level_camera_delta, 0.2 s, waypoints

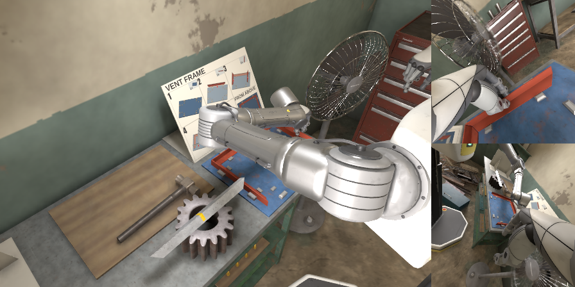R 670 571 895, 0 100 0, -97 0 -23, 31, tips 13 18 134, 16 83 136, 7 47 80, -11 44 71. L 334 804 943, 5 100 5, -72 7 -69, 0, tips 17 -41 134, 26 -58 135, 7 -58 135, -11 -46 60. Base. Camera 834, 0 68 73, 100 0 0

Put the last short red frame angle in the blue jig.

R500500500500500500501t500499501i500500500m500500500r500500500 L499499500500500500500t500499500i499499500m500499499r500501500 B500500500
